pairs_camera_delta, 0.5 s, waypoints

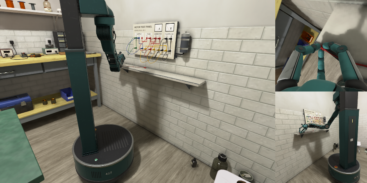R -277 -338 1684, -32 34 88, 50 85 -14, 9, tips 0 -10 151, 12 7 152, -12 7 152. Base. Camera 1133, 1 -93 -37

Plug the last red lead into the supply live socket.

position x=+0 y=+4 z=+1 rotation rx=-0.3 ry=-9.6 rz=-4.1 grip=+6 thumb thumb_x=+0 thumb_y=-4 thumb_z=+1 index index_x=+1 index_y=+0 index_z=+1 middle middle_x=+0 middle_y=+0 middle_z=+0 | base forward=+0 left=+0 turn_left=+0.0
